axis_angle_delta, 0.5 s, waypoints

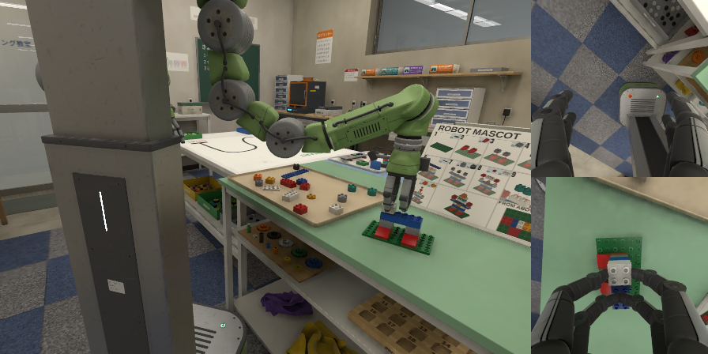R 104 -649 87, 1 0 -100, 93 -36 0, 25, tips 18 -20 146, 18 21 146, -18 5 140, -18 -5 141. L 397 230 157, 0 0 -100, 0 -100 0, 126, tips 18 74 147, 18 -74 147, -18 -74 147, -18 74 147. Base. Camera -630 -495 369, 92 25 -30, 27 -96 1

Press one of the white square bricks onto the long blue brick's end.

right position: 0.1 -0.2 -0.2; gripper: 1.0; thumb: 0.0 2.4 -1.1; index: 0.0 -3.5 -1.7; middle: 0.0 -1.7 -0.9; ring: 0.0 1.8 -1.0
left position: 0.0 0.0 0.0; rotation: -0.69 -0.72 0.00 0.1
